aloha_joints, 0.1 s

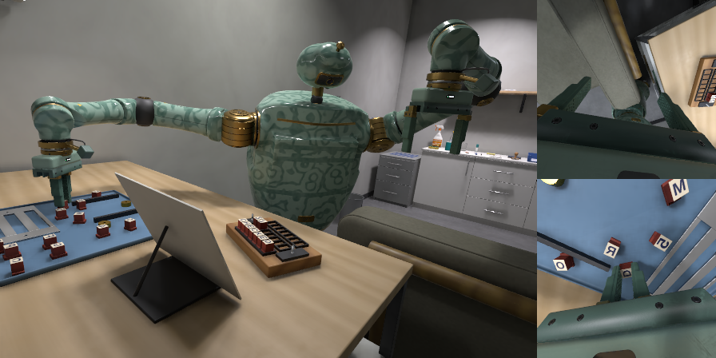R joints 93 114 -80 87 -117 106 -140, 273 -692 31, -1 0 -100, 98 -19 -1, 17. L joints 143 32 -97 94 164 -123 105, 512 142 231, 0 0 -100, 0 -100 0, 110. Torso joints 164. Base. Camera 1079 -331 301, -95 20 -24, 19 98 6
[2.492, 0.552, -1.701, 1.632, 2.855, -2.155, 1.840, 1.00, 1.616, 1.994, -1.389, 1.523, -2.050, 1.854, -2.436, 0.15, 0.164, 0.000, 0.000, 0.000]

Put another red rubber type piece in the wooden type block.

[2.492, 0.553, -1.701, 1.633, 2.855, -2.155, 1.840, 1.00, 1.593, 1.996, -1.345, 1.519, -2.058, 1.887, -2.453, 0.11, 0.164, 0.000, 0.000, 0.000]
